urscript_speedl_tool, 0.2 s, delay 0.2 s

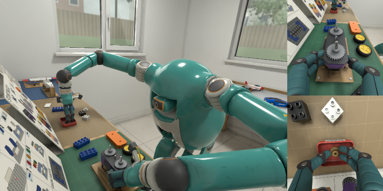R -385 429 823, 4 100 -4, 61 -6 -79, 21, tips 0 -20 145, 12 18 147, -12 18 147. L -44 399 427, -51 58 64, 78 1 62, 45, tips 0 32 145, 12 -31 146, -12 -30 146. Base. Camera 1255, 2 31 95, 100 -6 0

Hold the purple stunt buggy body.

speedl(in_tool([0.030, -0.025, -0.138, 0.00, 0.00, 0.00]), a=5) # right
rq_move(213) # right
set_thumb([0.000, 0.000, 0.000]) # right
set_index([0.000, 0.000, 0.000]) # right
set_middle([0.000, 0.000, 0.000]) # right
speedl(in_tool([0.000, 0.000, 0.000, 0.00, 0.00, 0.00]), a=5) # left
rq_move(194) # left
set_thumb([0.000, 0.000, 0.000]) # left
set_index([0.000, 0.000, 0.000]) # left
set_middle([0.000, 0.000, 0.000]) # left
set_base([0.000, 0.000, 0.00])
